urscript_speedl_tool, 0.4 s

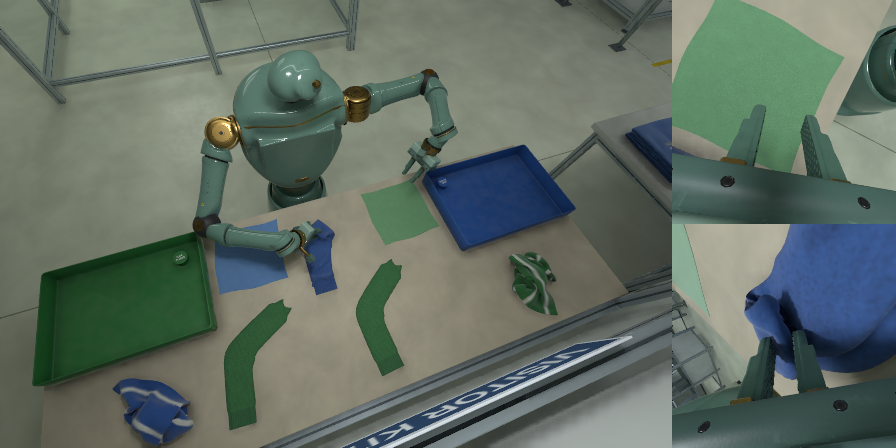R -32 1062 502, 49 71 51, -49 71 -51, 19. L 319 939 696, -36 90 -25, -57 0 82, 36. Base. Camera 1094, 4 89 46, 100 -4 0

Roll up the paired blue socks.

speedl(in_tool([-0.001, 0.002, 0.002, 0.00, 0.00, 0.00]), a=5) # right
rq_move(213) # right
speedl(in_tool([0.000, 0.000, 0.000, 0.00, 0.00, 0.00]), a=5) # left
rq_move(172) # left
set_base([0.000, 0.000, 0.000])
